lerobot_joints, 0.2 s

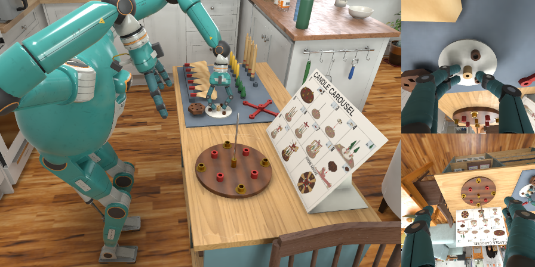R joints 97 127 -39 124 122 -93 -57, 334 -387 338, 34 0 -94, 0 100 0, 126, tips 0 -75 146, 12 74 147, -12 74 147. L joints 136 37 -139 85 -19 38 15, 541 51 37, -4 -29 -96, 99 -15 1, 27, tips 0 23 146, 12 -22 147, -12 -22 147. Torso joints 425. Base. Camera 376 -1073 728, 6 80 -60, 100 -7 1
{"right_j1.pos": 96.6, "right_j2.pos": 127.2, "right_j3.pos": -38.6, "right_j4.pos": 124.0, "right_j5.pos": 121.7, "right_j6.pos": -93.0, "right_j7.pos": -57.1, "right_grip.pos": 100, "right_thumb_x.pos": 0.0, "right_thumb_y.pos": -74.9, "right_thumb_z.pos": 145.6, "right_index_x.pos": 11.5, "right_index_y.pos": 73.7, "right_index_z.pos": 146.7, "right_middle_x.pos": -11.5, "right_middle_y.pos": 73.6, "right_middle_z.pos": 146.7, "left_j1.pos": 136.5, "left_j2.pos": 36.5, "left_j3.pos": -138.9, "left_j4.pos": 85.0, "left_j5.pos": -18.8, "left_j6.pos": 38.4, "left_j7.pos": 15.3, "left_grip.pos": 22, "left_thumb_x.pos": 0.0, "left_thumb_y.pos": 22.7, "left_thumb_z.pos": 145.5, "left_index_x.pos": 11.5, "left_index_y.pos": -21.6, "left_index_z.pos": 146.7, "left_middle_x.pos": -11.5, "left_middle_y.pos": -21.6, "left_middle_z.pos": 146.8, "t1.pos": 425.3, "forward.pos": 0.0, "left.pos": 0.0, "turn_left.pos": 0.0}

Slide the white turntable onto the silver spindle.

{"right_j1.pos": 96.6, "right_j2.pos": 127.3, "right_j3.pos": -38.6, "right_j4.pos": 124.0, "right_j5.pos": 121.7, "right_j6.pos": -93.0, "right_j7.pos": -57.1, "right_grip.pos": 100, "right_thumb_x.pos": 0.0, "right_thumb_y.pos": -74.9, "right_thumb_z.pos": 145.6, "right_index_x.pos": 11.5, "right_index_y.pos": 73.6, "right_index_z.pos": 146.8, "right_middle_x.pos": -11.5, "right_middle_y.pos": 73.6, "right_middle_z.pos": 146.8, "left_j1.pos": 136.4, "left_j2.pos": 36.5, "left_j3.pos": -138.9, "left_j4.pos": 85.1, "left_j5.pos": -18.9, "left_j6.pos": 38.2, "left_j7.pos": 15.3, "left_grip.pos": 21, "left_thumb_x.pos": 0.0, "left_thumb_y.pos": 22.3, "left_thumb_z.pos": 145.5, "left_index_x.pos": 11.5, "left_index_y.pos": -21.6, "left_index_z.pos": 146.7, "left_middle_x.pos": -11.5, "left_middle_y.pos": -21.7, "left_middle_z.pos": 146.7, "t1.pos": 425.6, "forward.pos": 0.1, "left.pos": 0.0, "turn_left.pos": 0.0}
